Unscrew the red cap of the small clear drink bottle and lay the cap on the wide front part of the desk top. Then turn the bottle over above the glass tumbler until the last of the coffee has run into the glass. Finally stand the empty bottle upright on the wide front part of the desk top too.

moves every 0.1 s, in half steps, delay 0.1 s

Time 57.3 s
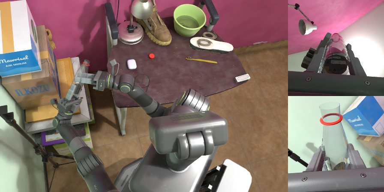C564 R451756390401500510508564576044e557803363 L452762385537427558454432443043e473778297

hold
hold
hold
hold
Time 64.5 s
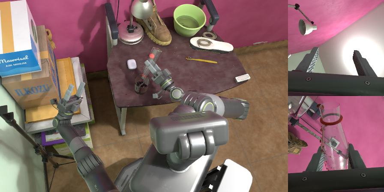C564 R532771425436483575446439441044e636770362 L453761385537427558454431443070e473778297

R491484482524500485500
R494490489515500490500
R498494494
R499496496502500499500
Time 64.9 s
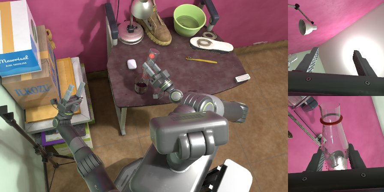C564 R530768423434478572441455433044e635771361 L453761385537427558454431443070e473778297

hold
R501498497
hold
hold
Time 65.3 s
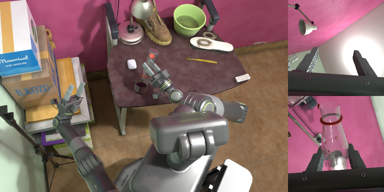C564 R530768422434478572441455433044e635772361 L453761385537427558454431443070e473778297

hold
hold
hold
hold
